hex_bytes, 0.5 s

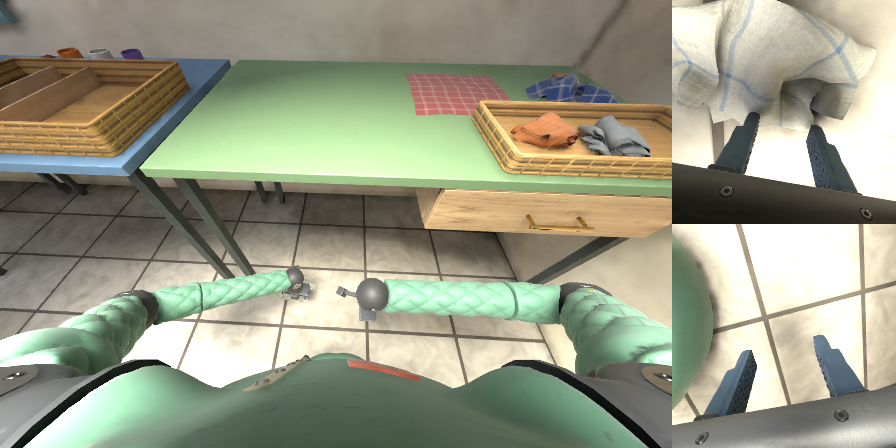R 98 796 252, 0 98 17, 5 -17 98, 56. L -178 1087 389, 0 100 0, 99 0 -16, 47. Base. Head 0 52. Camera 1117, 0 79 61, 100 0 0

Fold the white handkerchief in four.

8008008008008008007CA80180188E7FE7FB7DC943800800800800800
